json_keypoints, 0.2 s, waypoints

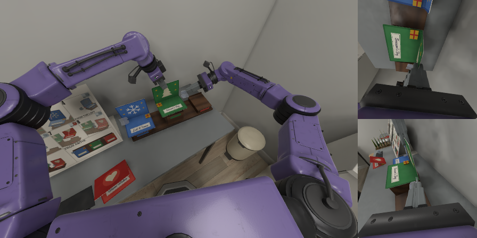R 600 -143 121, -6 91 -42, 100 7 0, 0. L 574 -13 193, 15 -33 -93, 96 28 5, 0. Base. Camera 120 -12 576, 55 -9 -83, -16 -99 0
{"right": {"points": [607.7, -251.7, 171.2, 590.0, -143.8, 120.9, 610.0, -142.4, 120.9]}, "left": {"points": [556.9, 26.2, 304.9, 584.2, -10.7, 193.5, 564.6, -16.3, 192.5]}, "base": [0.0, 0.0, 0.000]}

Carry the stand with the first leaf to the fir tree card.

{"right": {"points": [608.0, -248.3, 169.7, 591.7, -140.1, 119.4, 611.7, -138.7, 119.9]}, "left": {"points": [556.9, 26.3, 304.9, 584.4, -10.5, 193.6, 565.2, -16.1, 192.5]}}
